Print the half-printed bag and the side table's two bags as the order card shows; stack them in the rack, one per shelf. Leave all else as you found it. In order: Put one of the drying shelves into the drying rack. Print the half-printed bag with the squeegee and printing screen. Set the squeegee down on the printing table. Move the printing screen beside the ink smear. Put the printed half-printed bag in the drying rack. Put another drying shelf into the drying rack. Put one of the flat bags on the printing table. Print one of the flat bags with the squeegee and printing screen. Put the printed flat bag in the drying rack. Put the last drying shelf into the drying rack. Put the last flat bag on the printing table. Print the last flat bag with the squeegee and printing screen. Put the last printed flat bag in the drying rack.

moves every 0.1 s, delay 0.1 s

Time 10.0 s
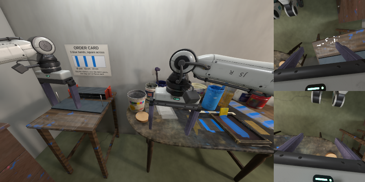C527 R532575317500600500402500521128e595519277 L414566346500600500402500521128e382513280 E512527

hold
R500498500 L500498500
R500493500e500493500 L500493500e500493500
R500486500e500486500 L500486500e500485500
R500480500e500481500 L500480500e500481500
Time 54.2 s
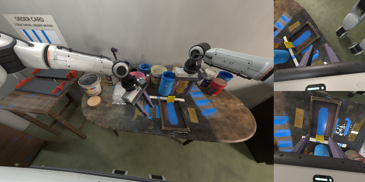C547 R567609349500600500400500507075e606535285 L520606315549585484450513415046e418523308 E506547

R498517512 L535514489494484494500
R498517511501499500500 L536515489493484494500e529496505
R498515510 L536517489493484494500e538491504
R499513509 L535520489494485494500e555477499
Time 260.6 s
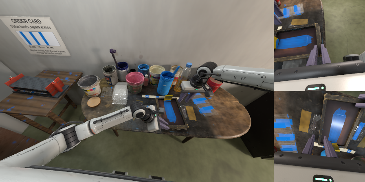C547 R580624344500600509400500502027e615532277 L545637308567574501501501400014e432596281 E506547

R516498487494501500495 L468500500e469495495
R513498490495501500500 L471499500e473495494
R510500492496501500500 L475499499e477496494
R505509495 L482500499
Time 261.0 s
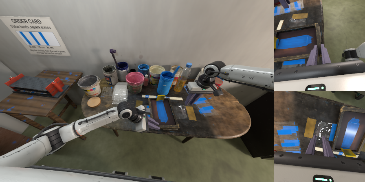C547 R587623339500600501400500503022e617532274 L532637307567574501501500400014e418595279 E506547

R502520499 L488500500
R500526500
R500527500 L499500501
R500522500
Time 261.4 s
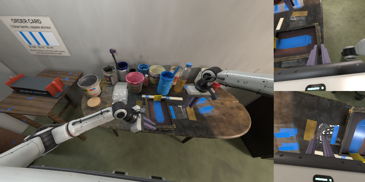C547 R588632338500600500400500503022e617535275 L527637307567574501501500400014e413594277 E506547

R500515500
R500508500
hold
hold
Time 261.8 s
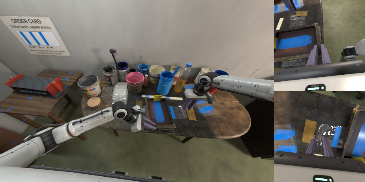C547 R588638338500600500400500503022e615539276 L527637307567574501501500400014e413594277 E506547

hold
R500511500
R500522500
R500522500 L500499500501500499500
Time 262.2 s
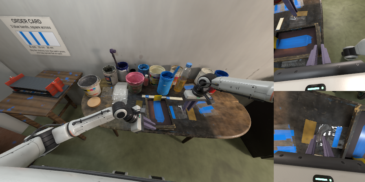C547 R588641338500600500400500503022e615540276 L527637307567574501501500400014e413594278 E506547

R500517500e495505504 L500499500
R500513500
R500509500 L500500500501500500500
R500505500 L500500500
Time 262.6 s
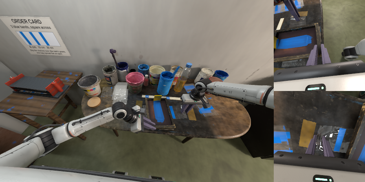C547 R588648338500600500400500503022e613543278 L527638307568574501501501400014e413594277 E506547

hold
hold
R501503499500500500490
R501503499500500500490
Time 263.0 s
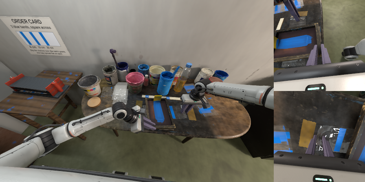C547 R588648339500600500400500503022e613544278 L527638307567574501501501400014e413594277 E506547

R500503499500500500490
hold
R501503499500500500494
R501503499500500500494
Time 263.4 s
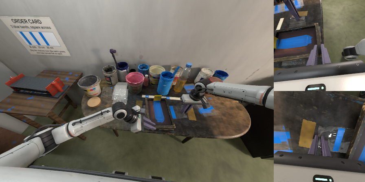C547 R588648339500600500400500503004e613544278 L527638307567574501501501400014e413594277 E506547

R500503499500500500495
hold
hold
hold
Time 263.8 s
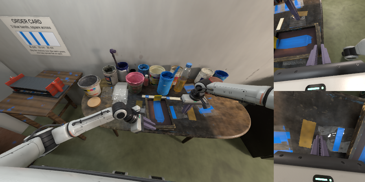C547 R588648339500600501400500504002e613544278 L527638307567574501501501400014e413594277 E506547

hold
hold
hold
R500491499
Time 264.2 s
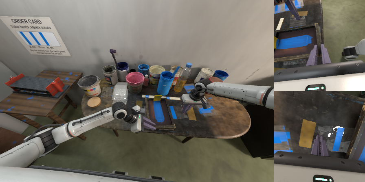C547 R588648339500600500400500504002e613544278 L527638307567574501501501400014e413594277 E506547

R500477500
R500465501
R499461499499500501500
R499457499
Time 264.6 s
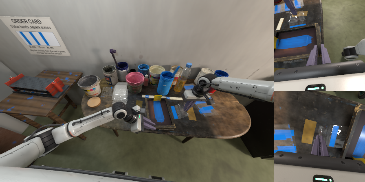C547 R588637338500600501400500504002e615539276 L527638307567574501501501400014e413594277 E506547

R498453500499500502500
R498450500500500503500
R498449500500500503500
R498449500499500503500e503478493
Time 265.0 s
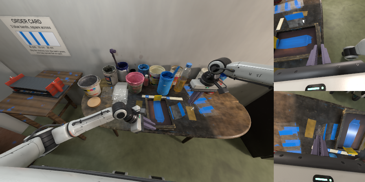C547 R587616338496600501400496504002e619531272 L527638307567574501501501400014e413594277 E506547

R497449500499500503500
R497449500500500503500
R497449500500500503500
R497449500499500503500
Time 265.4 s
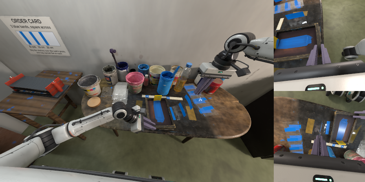C547 R586593338492600501400492503002e620522269 L527637307567574501500501400014e413594277 E506547

R497449500499500503500
R496449499500500503500e495480498
R495450496500500504500 L501499500
R490452490500501505500 L508499501
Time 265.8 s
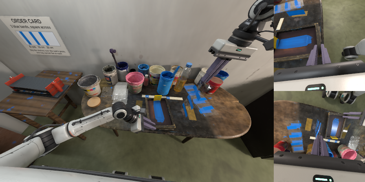C547 R584567338486599501401486504002e619512267 L528637307567574501501501400014e413594277 E506547

R484456484500502507500 L518500502501501500500
R478462476500502509500 L525500503501502500500
R474467470500502511500 L529499503
R473471469500503511500e512496479 L531499503501501499500
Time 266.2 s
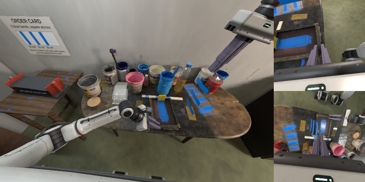C547 R576551330476597502403475506002e620509263 L536637308567574500499501400014e420595280 E506547

R474474470500503510500 L531500504501502499500
R479481476500502508500 L525504503
R486488485500501506500 L517508502e516499504
R493494493 L508511501e508500501
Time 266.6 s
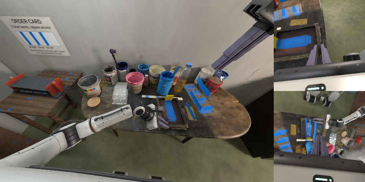C547 R566541318463593504408463509002e625508256 L548639309567574498496501400014e432595283 E506547

L502512501500500499500
L500510500
L500506500500500500522
hold
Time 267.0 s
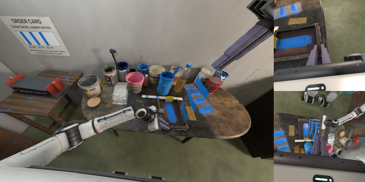C547 R565540317462592504408462509002e625508255 L550643310568573498497500400014e434596282 E506547

L499502500
hold
hold
L500500500
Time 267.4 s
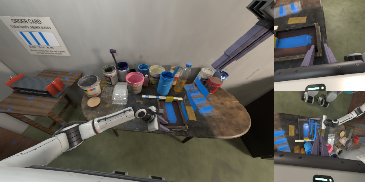C547 R565540317462592504408462509002e625508255 L549644310568574498496500400036e434596282 E506547

L500497500
L500486500
L500474500
L500464500
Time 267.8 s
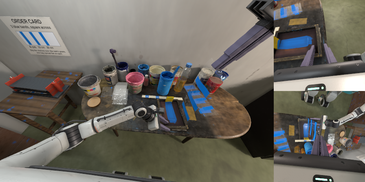C547 R565540317462592504408462509002e625508255 L549638310568574498497500400036e434595283 E506547

L500458500
L498453501500501501500e500485518
L494452501501503501500e499481521
L484458504503508503500
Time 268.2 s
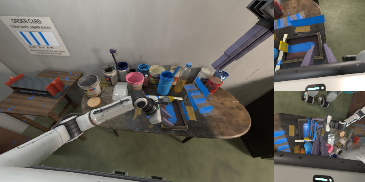C547 R565540317462592504408462509002e625508255 L548617310567574498495501400036e434588290 E506547

L473467507504513504503
L467477508505516505500
L466485509506516506505
L466489509506516506500
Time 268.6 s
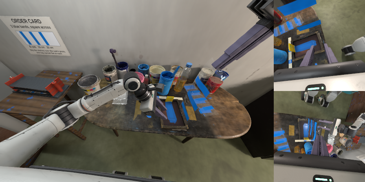C547 R565540317462592504408462509002e625508255 L537607313561579491476507403041e430581296 E506547

L465490509506516506500
L465490510506516506500
L465490510506516506503
L465489510506516506500
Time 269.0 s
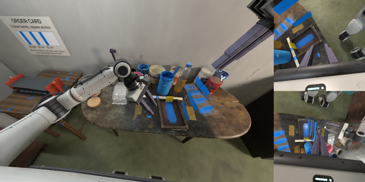C547 R565540317462592504408462509002e625508255 L521602317551585485452513413044e423573300 E506547

L465489510506516506500
L464489510506516506500
L464489510506516506504
L465489511506516506500
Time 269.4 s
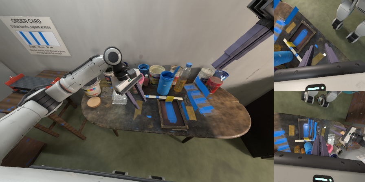C547 R565540317462592504408462509002e625508255 L505597322539590483431516429048e417566302 E506547

L465489511506516506500e487479503
L465489511506516506500e483474502
L464489511507516506504e481474500
L465489511507516506500e482473499
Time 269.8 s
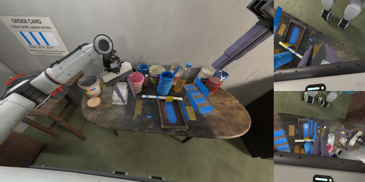C547 R565540317462592504408462509002e625508255 L489592327527595484415515450052e411557303 E506547

L465489511506515506500e483473498
L464489512506515506500e484473497
L464489512506516506503e484475495
L465488512506516506500e486479494
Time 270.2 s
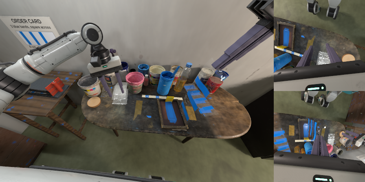C547 R565540317462592504408462509002e625508255 L471586333514598489403511477055e402542302 E506547

L465488512506516506500e486478493
L465489512506516506500e485478492
L467489511506515505500e486480490
L480493507504509503500e492487494
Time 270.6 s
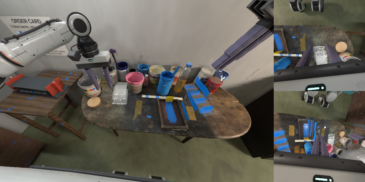C547 R565540317462592504408462509002e625508255 L458582338505600495400505499055e397535299 E506547

hold
R500500500 L500500500
hold
L500500500
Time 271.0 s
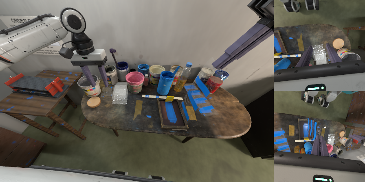C547 R565540317462592504408462509002e625508255 L455580339503600497400503504055e394531297 E506547

L496498502501502501503
R500500500 L488496505502506502500
L486495505502506502500
L492497502502503501500
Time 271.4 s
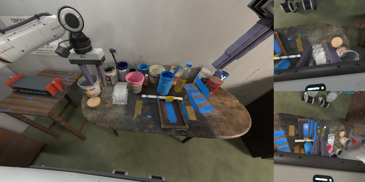C547 R565540317462592504408462509002e625508255 L451579340501600499400501509058e393531297 E506547

hold
hold
hold
hold
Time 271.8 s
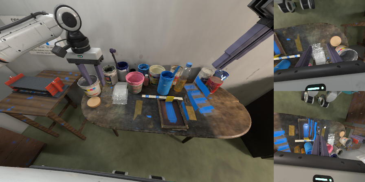C547 R565540317462592504408462509002e625508255 L450579340500600500401500511058e392531296 E506547

hold
B500500498
B500500494
B500500488
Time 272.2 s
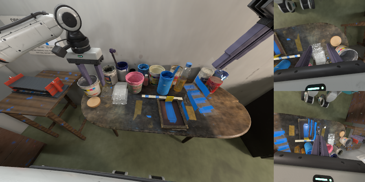C547 R565539317462592504408462509002e625508255 L450579340500600500401500511058e392531296 E506547

B500500482
B500500476
R501500500500501501500 L501500501 B500500469
B500500463
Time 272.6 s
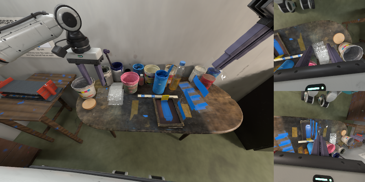C547 R565539317462592504408462510002e625508256 L450579340500600500401500511058e392531295 E506547

L501500500 B500500458
R500500499 B500500453
B500500448
B500500443
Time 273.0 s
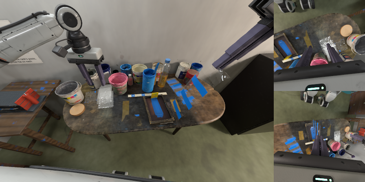C547 R565540317461592504409461510002e625508257 L451579340500600500401500511058e391531294 E506547

R501500500 L501500500 B500500438
B500500434
B500500431
B500500427
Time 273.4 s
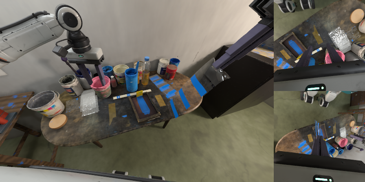C547 R565539317461592504409461510002e624508257 L451579340500600500401500511058e391531293 E506547

B500500424
B500500422
B500500421
B500500419
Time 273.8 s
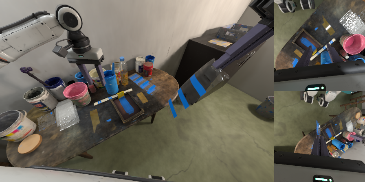C547 R565539317461592504409461510002e625508254 L451579340500600500401500511058e393531296 E506547

B500500417
B500500417
B500500417
B500500418
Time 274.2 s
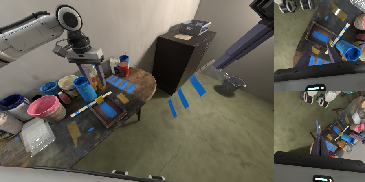C547 R565540317461592504409461510002e625508254 L451579340500600500401500511058e393531296 E506547

B500500419
B500500420
B500500422
B500500424
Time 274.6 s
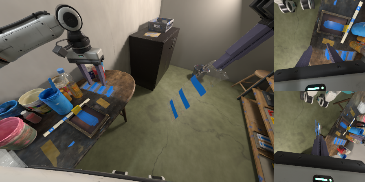C547 R565539317461592504409461510002e624508258 L451579340500600500401500511058e390531293 E506547

B500500427
B500500430
B500500434
B500500438
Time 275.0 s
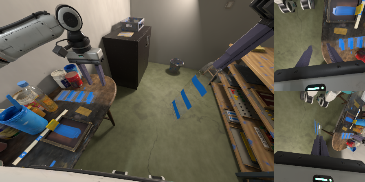C547 R565539317461592504409461510002e624508257 L451579340500600500401500511058e391531293 E506547

B500500442
B500500447
B500500452
B500500457
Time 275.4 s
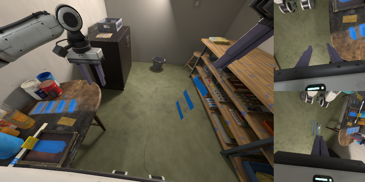C547 R565539317461592504409461510002e625508256 L451579340500600500401500511058e391531294 E506547

L499500500 B500500463
R499500500 B500500469
L499500500500500500500 B500500475
B500500481
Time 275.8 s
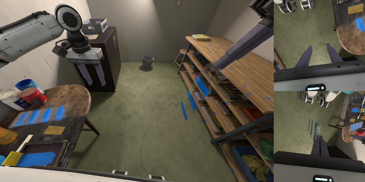C547 R565539317461592504409461510002e625508255 L450579340500600500401500511058e392531295 E506547

B500500487
R499500501 B500500493
hold
L499500500
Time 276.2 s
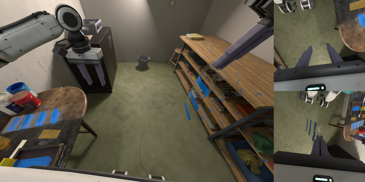C547 R565539317461592504409461510002e625508254 L450579340500600500401500511058e393531296 E506547

hold
hold
hold
hold
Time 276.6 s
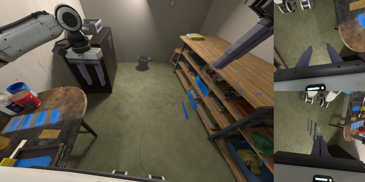C547 R565539317461592504409461510002e625508255 L450579340500600500401500511058e393531296 E506547

B499500500
B495500500
B489500500
B482500500
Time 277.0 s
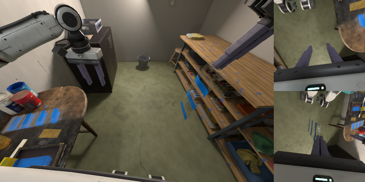C547 R565540317461592504409461510002e625508255 L450579340500600500401500511058e393531296 E506547

B477500500
B471500500
B466500501
B461500501
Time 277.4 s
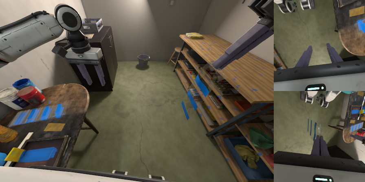C547 R565540317461592504409461510002e625508254 L450579340500600500401500511058e393531296 E506547

B457500500
B452500500
B448500501
B444500501
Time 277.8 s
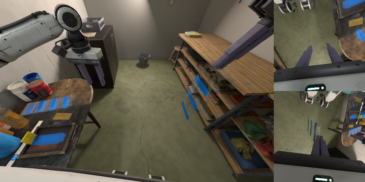C547 R565540317461592504409461510002e625508257 L450579340500600500401500511058e393531299 E506547

B440500500
B437500500
B435500501
B433500501
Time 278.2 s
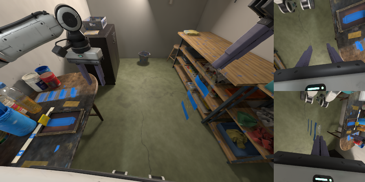C547 R565540317461592504409461510002e625508254 L450579340500600500401500511058e393531296 E506547

B431500500
B429500500
B428500501
B428500501
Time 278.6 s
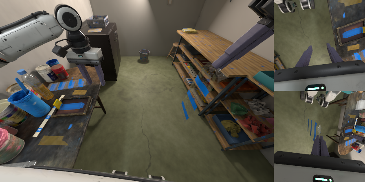C547 R565540317461592504409461510002e626508258 L450579340500600500401500511058e393531300 E506547

B428500501
B429500501
B430500500
B432500500
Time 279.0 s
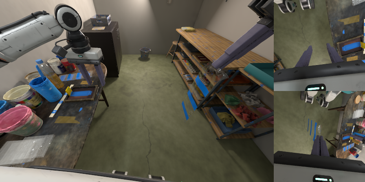C547 R565539317461592504409461510002e625508255 L450579340500600500401500511058e393531296 E506547

B434500501
B436500501
B438500500
B442500500
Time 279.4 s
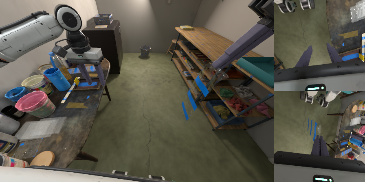C547 R565539317461592504409461510002e626508258 L450579340500600500401500511058e393531299 E506547

B446500501
B450500501
B454500500
B459500500
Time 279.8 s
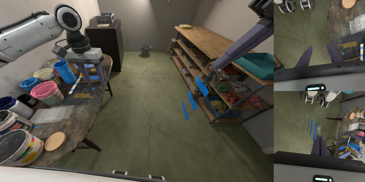C547 R565539317461592504409461510002e626508257 L450579340500600500401500511058e393531299 E506547

B464500500
B469500500
B474500500
B480500501
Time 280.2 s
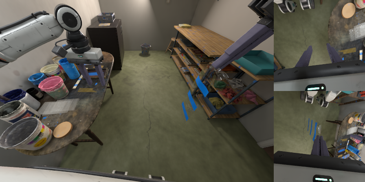C547 R565539317461592504409461510002e625508256 L450579340500600500401500511058e393531298 E506547

B486500501
B491500500
hold
B500500503
